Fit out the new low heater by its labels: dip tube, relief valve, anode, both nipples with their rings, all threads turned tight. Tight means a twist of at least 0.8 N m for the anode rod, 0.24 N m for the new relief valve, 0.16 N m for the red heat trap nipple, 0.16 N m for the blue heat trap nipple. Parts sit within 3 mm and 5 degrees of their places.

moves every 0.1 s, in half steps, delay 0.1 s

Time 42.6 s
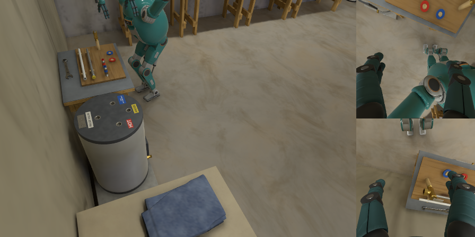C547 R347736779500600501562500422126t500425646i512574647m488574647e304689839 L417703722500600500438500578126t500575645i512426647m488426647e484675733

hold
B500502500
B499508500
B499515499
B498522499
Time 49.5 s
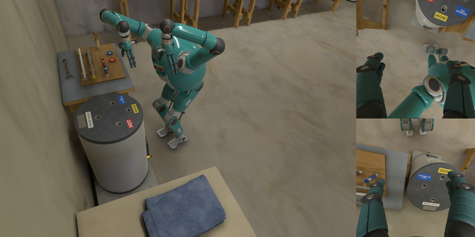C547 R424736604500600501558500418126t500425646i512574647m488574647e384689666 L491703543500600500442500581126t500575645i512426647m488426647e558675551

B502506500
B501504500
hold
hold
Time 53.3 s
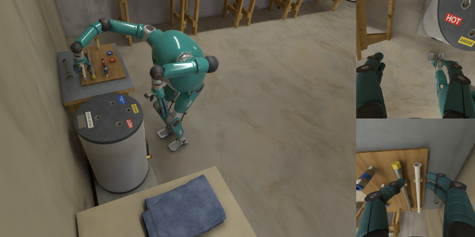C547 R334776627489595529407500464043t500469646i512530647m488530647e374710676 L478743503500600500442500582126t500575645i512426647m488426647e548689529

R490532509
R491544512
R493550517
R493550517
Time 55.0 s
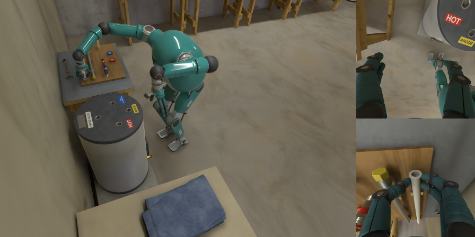C547 R331793632489595529407500464016t500484645i512517646m488516646e372718679 L478743503500600500442500582126t500575645i512426647m488426647e548689529

Rt500512496i500490497m500491497
Rt500521490i500483494m500483494
Rt500529484i500476490m500477490
Rt500527485i500478490
Rt500525486m500480491
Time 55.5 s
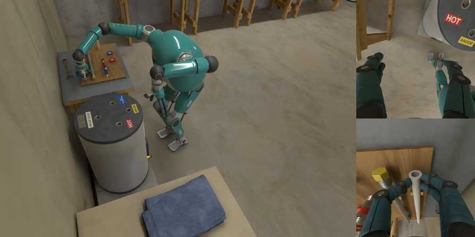C547 R331793632489595529407500464012t500486644i512515646m488514646e372718679 L478743503500600500442500582126t500575645i512426647m488426647e548689529

Rt500524488i500480492m500481492
Rt500523488i500481492
Rm500482493
R500498500t500522489
R500492500498500499500e502488501
R500480500494500498500t500521489i500482492
R502452501487500495500t500521490m500483493
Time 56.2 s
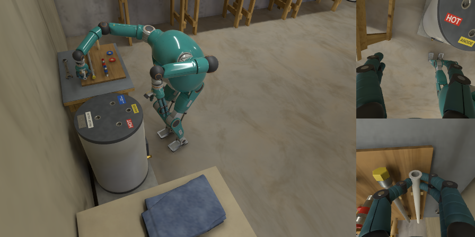C547 R331792632489596528407500464012t500486644i512515646m488514646e372716680 L478743503500600500442500582126t500575645i512426647m488426647e548688529

R500426504480500492500
R500402504474500490500
R500394504470500488500
R499392504469500492500
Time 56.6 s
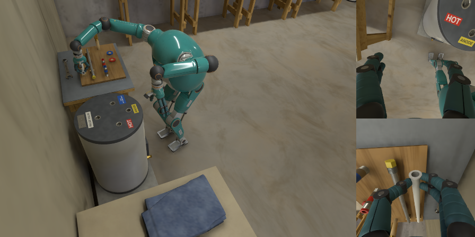C547 R331774633496599512407500464012t500486644i512515646m488514646e374709690 L478743503500600500442500582126t500575645i512426647m488426647e548688529

R499392504466502493500e516464547
R501394503465504497500
R503394503464506499500
R503396503463508500500
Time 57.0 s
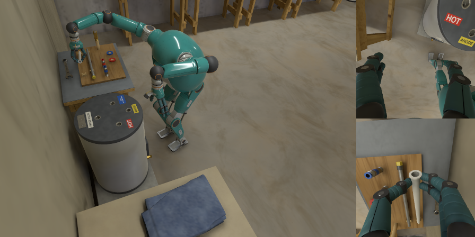C547 R331747632499598482406493468012t500485644i512515646m488514646e377703701 L478743503500600500442500582126t500575645i512426647m488426647e548689529

R501402503465508501500t500520490i500483493m500484493
R502406501465510501500
R502410501464510499500e516486535
R502412501462510498500e515486532
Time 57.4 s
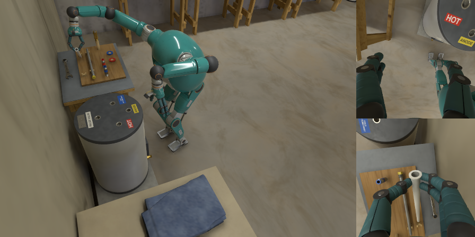C547 R331729632496591459404485476012t500485644i512515646m488514646e381700710 L478743502500600500442500582126t500575645i512426647m488426647e548689529

R503414497465510497500
R508412486468508494500
R510408474471504493500
R516408461477502493500
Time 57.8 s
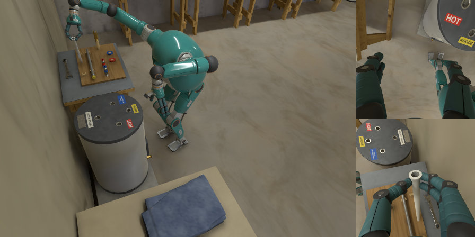C547 R333706629496576435402485487012t500485644i512515646m488514646e382698712 L478743503500600500442500582126t500575645i512426647m488426647e548689529

R520412450483500493500
R526428435485500494500e500470452
R530446419485500494500e501476455
R534464410485498494500e498486456
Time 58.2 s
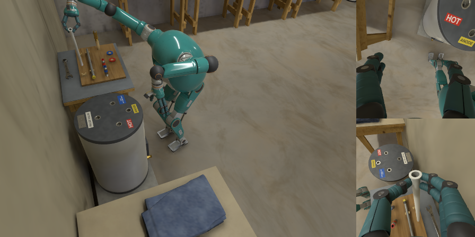C547 R337691617499569428401488489012t500485644i512515646m488514646e382692701 L478743502500600500442500582126t500575645i512426647m488426647e548689529

R538474403485496494500
R546480406486494492500
R554484412486492492500
R565490418490490494500
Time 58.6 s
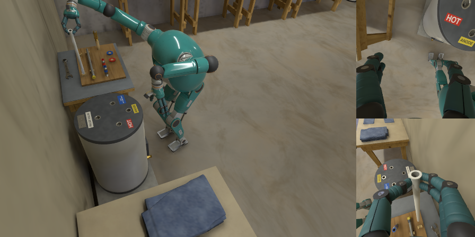C547 R348685594507560420401492486012t500485644i512515646m488514646e381691691 L478743502500600500442500582126t500575645i512426647m488426647e548689529

R573494426496488494500e503492465
R577498430498488495500e505488465
R581502431498488495500e503494465
R582510434498488495500e501500466
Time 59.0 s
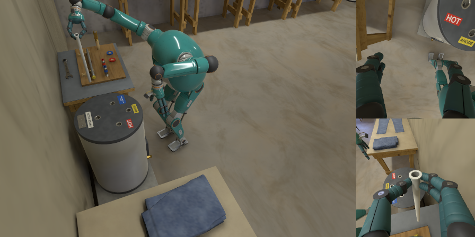C547 R363684580515557419402495478012t500485644i512515646m488514646e381690683 L478743503500600500442500582126t500575645i512426647m488426647e548689529

R580512435498488495500e503498465
R580514433496488494500
R583514432495488496500
R582514434497490497500
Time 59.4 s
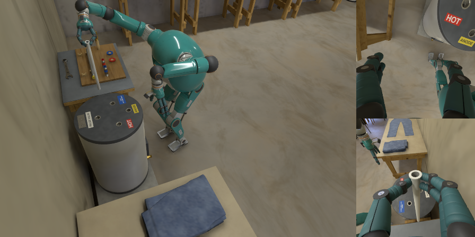C547 R384687563526554420405499469012t500485644i512515646m488514646e382690675 L478743503500600500442500582126t500575645i512426647m488426647e548689529

R580512435497492497500e512494453
R576510438497494497500e516492455
R566504447496496499500e516492461
R544502466
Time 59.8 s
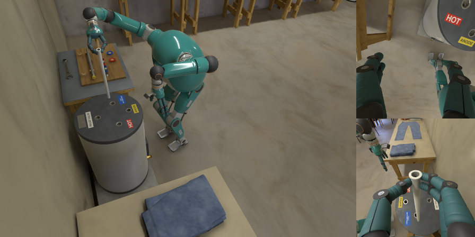C547 R401689549531552421407500464012t500485644i512515646m488514646e385688664 L478743502500600500442500582126t500575645i512426647m488426647e548689529

R522498483498500499500
R507502494
hold
R500500500
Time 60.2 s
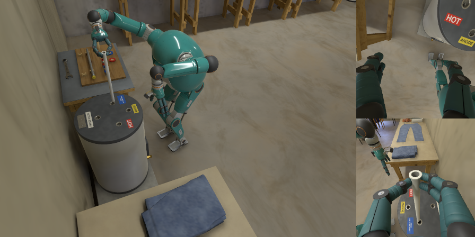C547 R404689547531552420407500464012t500485644i512515646m488514646e386688663 L478743503500600500442500582126t500575645i512426647m488426647e548688529

hold
hold
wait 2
R500502500
R497504501
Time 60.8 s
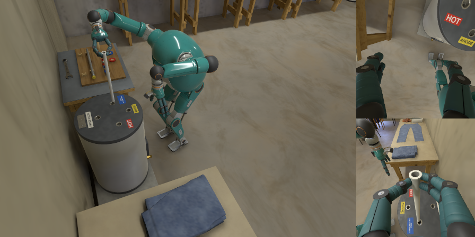C547 R404689547531552420407500464012t500485644i512515646m488514646e386688663 L478743503500600500442500582126t500575645i512426647m488426647e548688529

R494510504
R491516505
R491520507
R489520506
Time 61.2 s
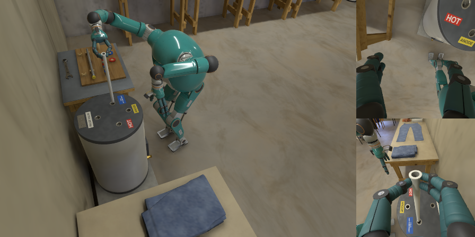C547 R402693548531552420407500464012t500485644i512515646m488514646e384690664 L478743503500600500442500582126t500575645i512426647m488426647e548689529

R491516505
R494510504
R497510503
R499512502
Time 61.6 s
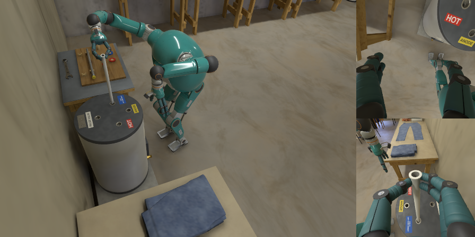C547 R401696549531552420407500464012t500485644i512515646m488514646e383692666 L478743503500600500442500582126t500575645i512426647m488426647e548689529

R499516504
R499518504
R501518498
R502516494
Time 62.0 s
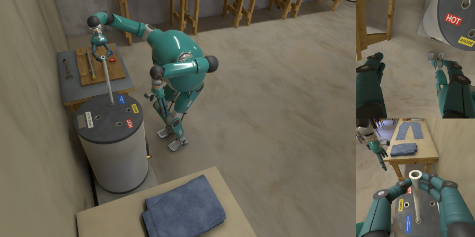C547 R401699549531552420407500464012t500485644i512515646m488514646e382693667 L478743503500600500442500582126t500575645i512426647m488426647e548689529

R503514493
R502514494
R501514498
R500514500
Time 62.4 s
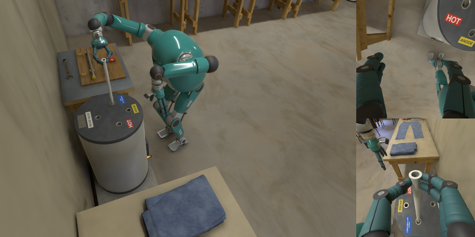C547 R401702548531552420407500464012t500485644i512515646m488514646e381695666 L478743503500600500442500582126t500575645i512426647m488426647e548688529

R499512502e500498506
R499510502
R499506502
hold
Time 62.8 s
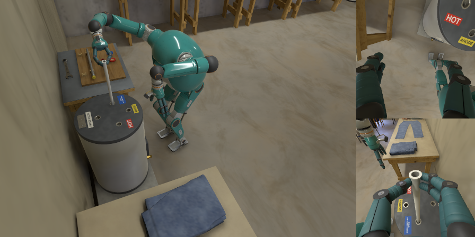C547 R401705549531552420407500464012t500485644i512515646m488514646e381695667 L478743503500600500442500582126t500575645i512426647m488426647e548689529

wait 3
Rt500519491i500482492m500483493
hold
hold
R498500506498500499500
R494500515496500499500
R488498536491500496500 L500500500
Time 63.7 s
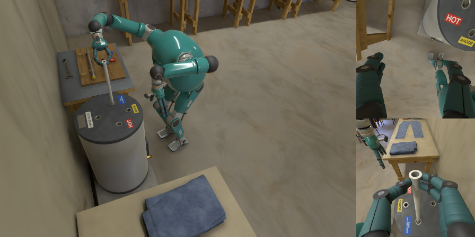C547 R401705549531551420407500464012t500485644i512515646m488514646e380695669 L478743502500600500442500582126t500575645i512426647m488426647e548689529

R480500556484500496500
R474514571481500494500
R473532573480498492500
R479554558483498493500e484554578
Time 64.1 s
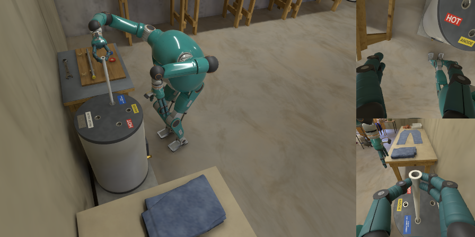C547 R396706562532540414407499464012t500485644i512515646m488514646e375705687 L478743503500600500442500582126t500575645i512426647m488426647e548689529

R484572539489500496500
R493582519494500498500
R499588504
R499592497
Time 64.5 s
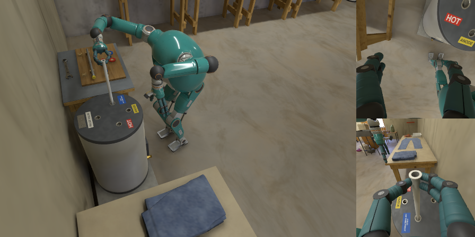C547 R393722570534532411407499464012t500485644i512515646m488514646e373715696 L478743503500600500442500582126t500575645i512426647m488426647e548689529

R500592500e494542500
R500590500e495542502
R500590500e496544500
R498592499e496548499
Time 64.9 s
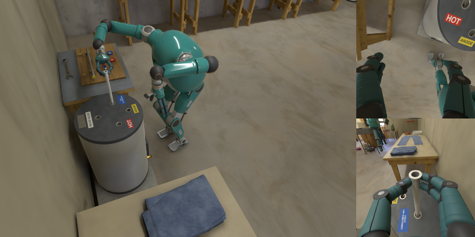C547 R393743570534532411407499464012t500485644i512515646m488514646e372725696 L478743502500600500442500582126t500575645i512426647m488426647e548689529

R500590500
R500590500
R498588499
R500582500
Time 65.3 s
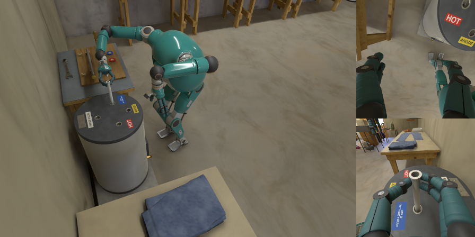C547 R393766570534532412407500464012t500485644i512515646m488514646e371738696 L478743502500600500442500582126t500575645i512426647m488426647e548689529

R500566500
R500544500
R500524500
hold
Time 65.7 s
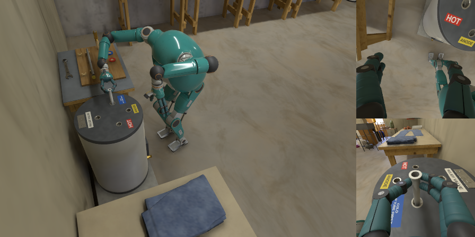C547 R393776570534532411407500464012t500485644i512515646m488514646e372746695 L478743502500600500442500582126t500575645i512426647m488426647e548689529

hold
R500500500
hold
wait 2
R500504500
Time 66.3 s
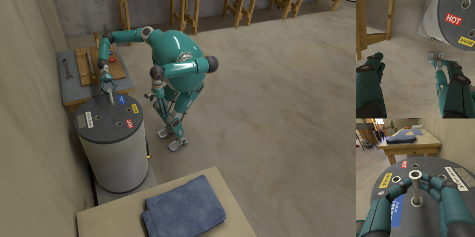C547 R393776570534532411407500464012t500485644i512515646m488514646e372746695 L478743502500600500442500582126t500575645i512426647m488426647e548689529

R500510500
R501526498
R501540498e505524493
R500554500
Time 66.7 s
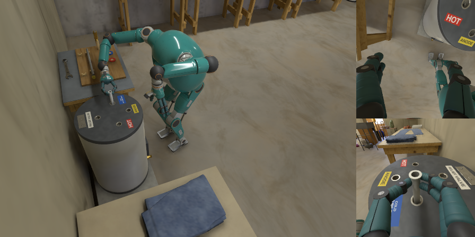C547 R393782569534532412407500464012t500485644i512515646m488514646e373750695 L478743502500600500442500582126t500575645i512426647m488426647e548689529

R500556500
R501556498
R501546498
R500532500
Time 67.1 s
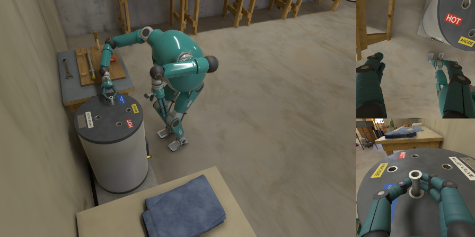C547 R394794569534532411407499464012t500485644i512515646m488514646e376759694 L478743502500600500442500582126t500575645i512426647m488426647e548689529

R500516500t500515494i500486494m500487494
Rt500505498i500495498m500496498
R499514502t500499500i500501500m500501500
Rt500498500i500502500m500503501
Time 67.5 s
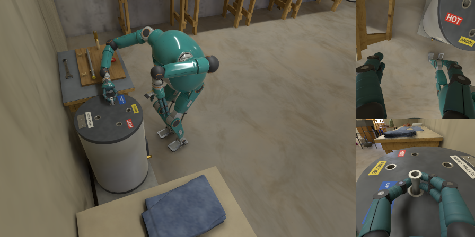C547 R393794569534531411407498464015t500483645i512516646m488515646e376761694 L479743502500600500442500582126t500575645i512426647m488426647e548689529

Rt500498500i500503500m500504501
Rt500497500i500504500m500504500
Rt500491500i500510500m500509500
Ri500508500
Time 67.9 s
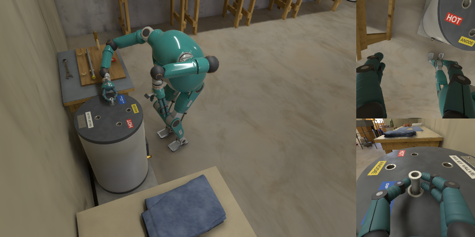C547 R393794569533531411407498464027t500477645i512522646m488521646e376761694 L479743502500600500442500582126t500575645i512426647m488426647e548689529

hold
hold
hold
Rm500501500
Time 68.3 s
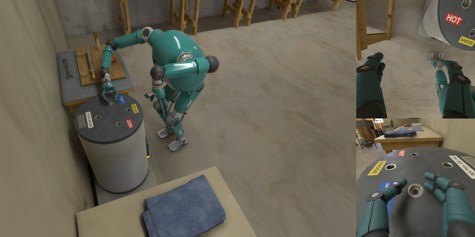C547 R393794569533531411407498464035t500473645i512526646m488525646e376761694 L479743502500600500442500582126t500575645i512426647m488426647e548689529

hold
hold
hold
R497506512t500491500i500508500m500508500
R494492521
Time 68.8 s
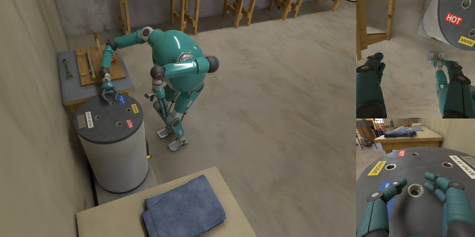C547 R393794569534531411407498464036t500473645i512526646m488526646e376760695 L479743502500600500442500582126t500575645i512426647m488426647e548689529

R486454535
R482410545
R486392540504500501500e486408540
R490388530507498503500e488392530
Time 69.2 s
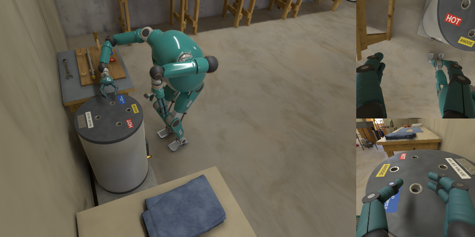C547 R390781577533532411407499465051t500465645i512534646m488533646e374747703 L478743503500600500442500582126t500575645i512426647m488426647e548689529

R484390535516500504500e496386526
R477390547526500506500
R473396556531500508500
R472402560532500511500
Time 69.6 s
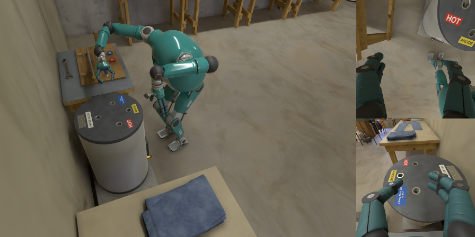C547 R386756586532546417407501464052t500465645i512534646m488534646e375723710 L478743502500600500442500582126t500575645i512426647m488426647e548689529

R471428562534502511500
R470454564534502511500
R469480561534500511500
R469492561534500511500e508470501
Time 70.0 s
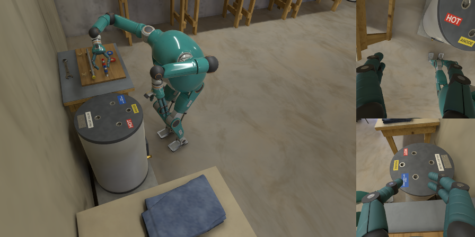C547 R380743600526568432406501466052t500465645i512534646m488534646e378712713 L478743502500600500442500582126t500575645i512426647m488426647e548689529

R469498561534502511500
R471498562534502511500
R472500560536502512500
R470500559536502512500
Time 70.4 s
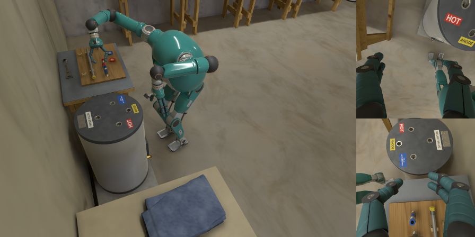C547 R372742616517587454405502468052t500465645i512534646m488534646e379707714 L478743503500600500442500582126t500575645i512426647m488426647e548689529

R472500560534502511500
R472500560534502511500
R471500562535502514500
R471500557533500513500e503484493
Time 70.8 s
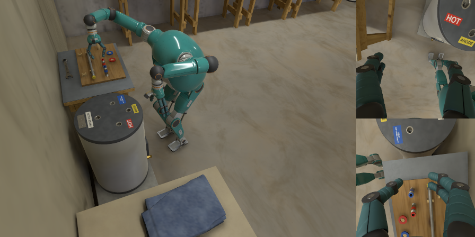C547 R366742629509597476405502469052t500465645i512534646m488534646e380705713 L478743503500600500442500582126t500575645i512426647m488426647e548689529

R474500554532500511500
R476500549529500509500
R484500530519500507500
R491502516509500504500
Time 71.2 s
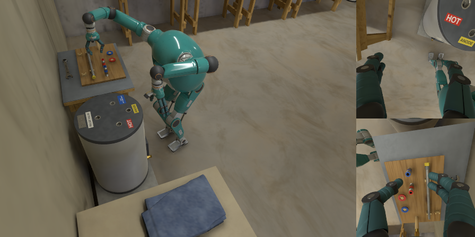C547 R360742641501600497405501470052t500465645i512534646m488534646e380703711 L478743502500600500442500582126t500575645i512426647m488426647e548689529

R498502506504500501500
R499500502
hold
hold
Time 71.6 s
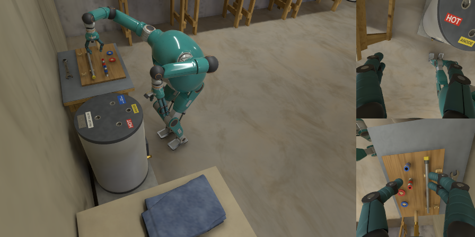C547 R360742642500600500405500470052t500465645i512534646m488534646e380703711 L478743502500600500442500582126t500575645i512426647m488426647e548689529

hold
B500498499
B499494497
B499490495
B498485494
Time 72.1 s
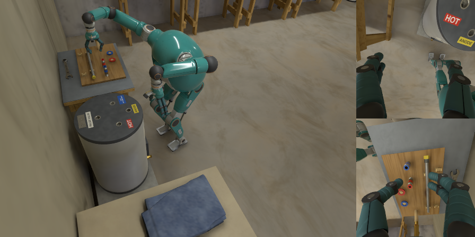C547 R359742645500600500404500471052t500465645i512534646m488534646e379703714 L476743505500600500443500582126t500575645i512426647m488426647e546689531

R499502502 B498481492
B498478490
B497475488
B497472487
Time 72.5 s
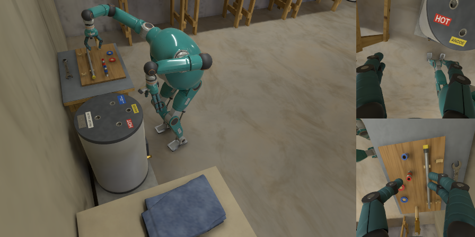C547 R353742660500600500403500474052t500465645i512534646m488534646e377703726 L466743515500600500446500584126t500575645i512426647m488426647e538689538

B497470486
B496467485
B495465484
B496464483
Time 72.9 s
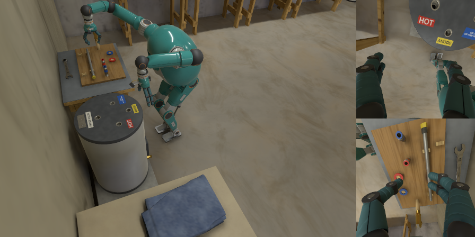C547 R347742680500600500402500478052t500465645i512534646m488534646e374703745 L452743531500600500450500587126t500575645i512426647m488426647e526689549

B496463483
B496462483
B495463483
B495464483
